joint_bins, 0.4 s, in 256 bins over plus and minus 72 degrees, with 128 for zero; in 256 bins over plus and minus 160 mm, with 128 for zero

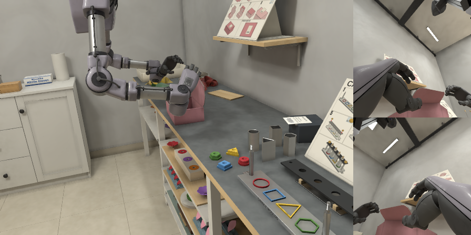R joints -12 23 92 147 -69 -88, 371 -140 1045, 24 96 -13, 42 2 91, 47, tips 15 15 125, 23 77 126, 5 78 125, -14 78 121, -35 78 109. L joints -16 25 94 151 -65 -93, 359 147 1046, 32 -94 -13, -42 -1 -91, 47, tips 15 -16 124, 23 -78 125, 5 -78 125, -14 -78 122, -35 -78 110. Torso joints 598. Base. Camera 124 -1464 1318, 13 93 -33, 98 -16 -8

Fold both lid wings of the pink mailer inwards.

124 138 127 136 126 123 126 128 128 128 128 128 128 128 128 128 128 128 128 128 128 128 124 138 127 137 125 123 125 128 128 128 128 128 128 128 128 128 128 128 128 128 128 128 128 128 128 128
